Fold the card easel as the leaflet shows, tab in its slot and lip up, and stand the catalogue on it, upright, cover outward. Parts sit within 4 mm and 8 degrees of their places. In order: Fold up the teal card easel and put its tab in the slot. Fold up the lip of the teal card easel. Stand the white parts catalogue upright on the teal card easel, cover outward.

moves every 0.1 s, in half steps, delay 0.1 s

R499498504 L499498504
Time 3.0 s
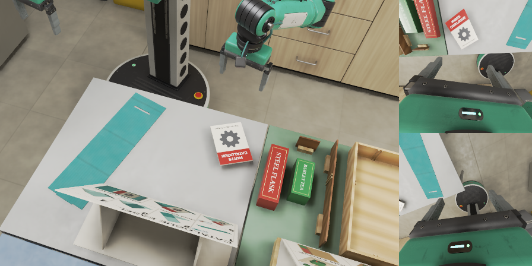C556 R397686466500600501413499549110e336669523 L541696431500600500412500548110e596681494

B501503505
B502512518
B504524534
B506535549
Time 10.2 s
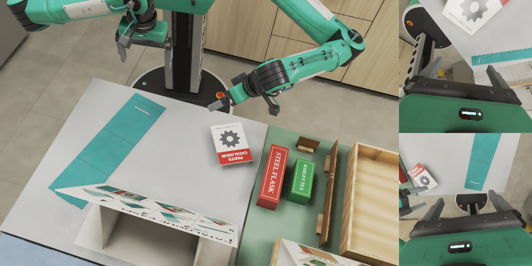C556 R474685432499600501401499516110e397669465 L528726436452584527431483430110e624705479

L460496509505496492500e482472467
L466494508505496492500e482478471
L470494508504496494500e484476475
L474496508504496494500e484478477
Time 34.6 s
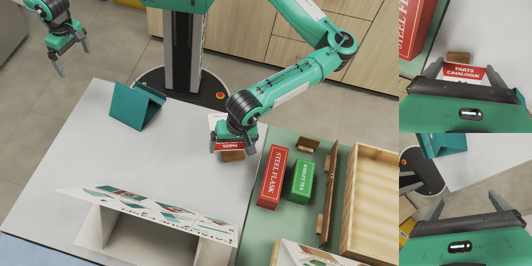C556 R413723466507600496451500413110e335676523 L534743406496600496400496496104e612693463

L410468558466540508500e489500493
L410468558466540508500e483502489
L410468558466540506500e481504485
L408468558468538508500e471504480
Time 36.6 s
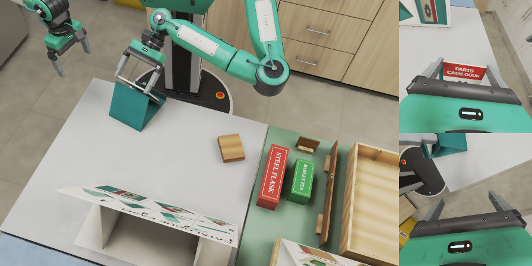C556 R413723466507600496451500413110e335676523 L459729449458558430414499552104e565707447

hold
L502498502
hold
L504498502
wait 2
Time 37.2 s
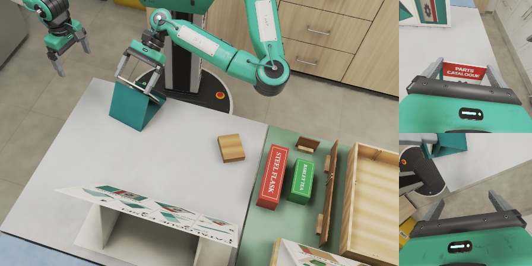C556 R413723466508600496451500413110e335676523 L459729449458558430414499552104e565707447

hold
L497500492498500500500
L495504484496502500500
L497508488e508496499
L502508496
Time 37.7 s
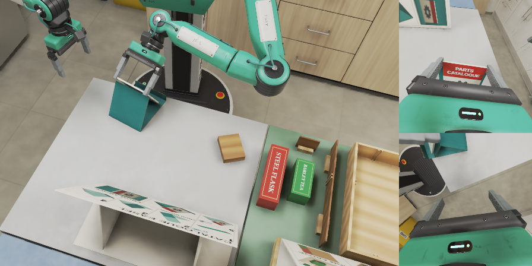C556 R413723466508600496451500413110e335676523 L458730447457557430415500552104e565706447

L502504502
hold
hold
hold
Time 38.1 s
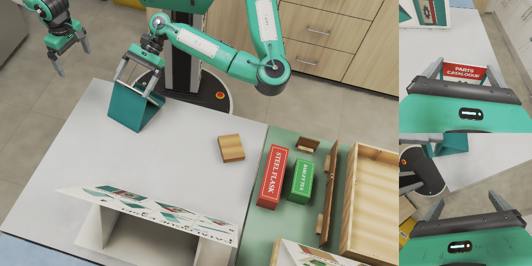C556 R413723466508600496451500413110e335676523 L458731447457557430415501553104e565706447

L502498502500500500500
hold
hold
hold
L502498502500500500514
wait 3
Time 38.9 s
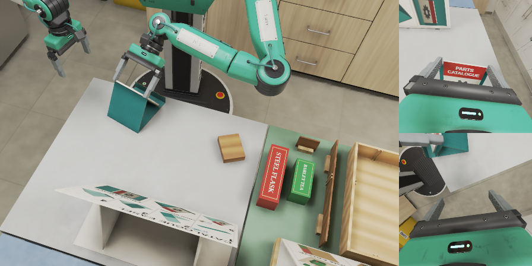C556 R413723466508600496451500413110e335676523 L458731447457557430415501553110e565706447

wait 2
L513488515500500502500
L524476528
L540466525504500498500
L553460512508500493500
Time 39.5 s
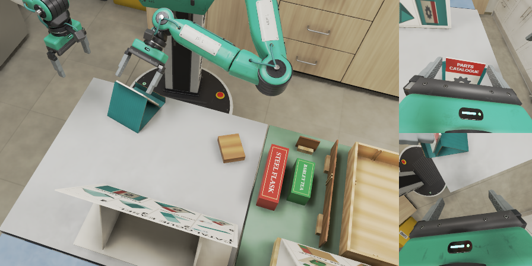C556 R413723466508600496451500413110e335676523 L462726451457558431415500553110e568705447

L568458491515500491500e566456504
L576458471521500487500e585446508
L582456460523500484500e593440514
L582456460521500487500e590446522
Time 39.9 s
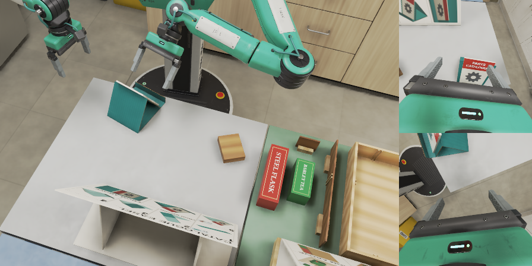C556 R413723466508600496451500413110e335676523 L478718446463571439415501553110e584694448

L570462467519500489500e574454523
L554470474515500491500e554468520
L529484486508500493500
L510494495
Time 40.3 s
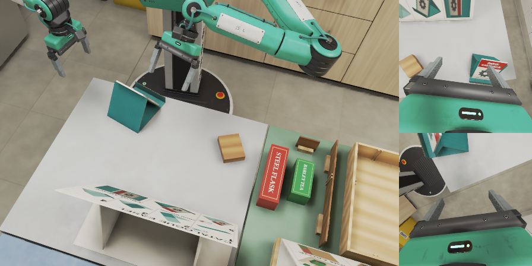C556 R413723466507600496451500413110e335676523 L489711440468579448415500553110e596687452

hold
hold
hold
hold
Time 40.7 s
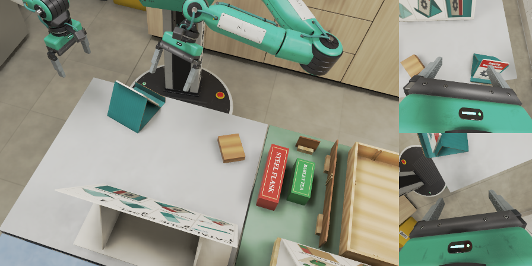C556 R413723466507600496451500413110e335676523 L489711440468579448415501553110e596687452

hold
L500500502
hold
hold
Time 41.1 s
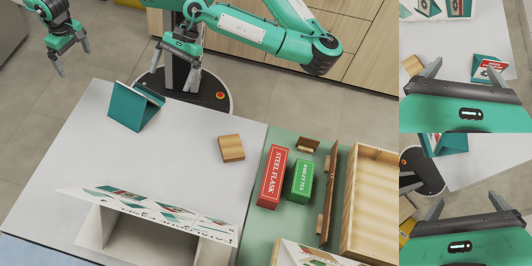C556 R413723466507600496451500413110e335676523 L489712440468579448415501553110e596687452

hold
